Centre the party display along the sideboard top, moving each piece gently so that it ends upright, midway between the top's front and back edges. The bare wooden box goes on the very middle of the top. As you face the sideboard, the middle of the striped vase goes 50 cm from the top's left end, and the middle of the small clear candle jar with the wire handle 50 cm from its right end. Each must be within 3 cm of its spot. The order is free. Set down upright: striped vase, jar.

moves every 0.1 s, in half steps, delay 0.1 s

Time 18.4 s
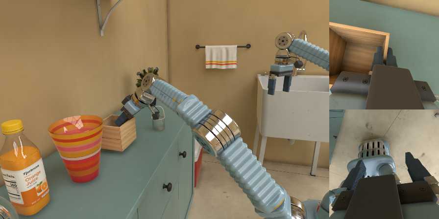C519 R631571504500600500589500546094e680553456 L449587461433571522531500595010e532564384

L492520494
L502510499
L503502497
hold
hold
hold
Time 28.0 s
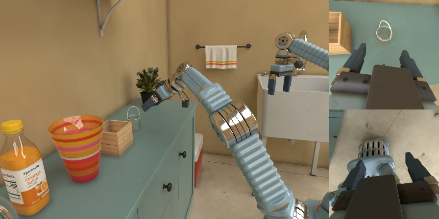C519 R631571504500600500589500546094e680553456 L481574479434564538550500587080e543557382

done
